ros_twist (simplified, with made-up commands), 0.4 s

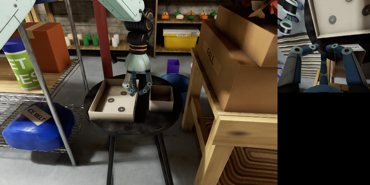R 517 163 668, -14 -8 -99, 99 10 -14, 19, tips 0 -22 145, 13 8 143, -13 8 143. Camera 179 -267 1051, 51 63 -58, 77 -64 -1

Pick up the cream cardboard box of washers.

twist: {linear: {x: 0.052, y: 0.057, z: -0.017}, angular: {x: -0.16, y: -0.03, z: -0.70}}
gripper: {position: 0.033}
thumb: {thumb_x: 0.000, thumb_y: 0.000, thumb_z: 0.000}
index: {index_x: 0.000, index_y: 0.000, index_z: 0.000}
middle: {middle_x: 0.000, middle_y: 0.000, middle_z: 0.000}
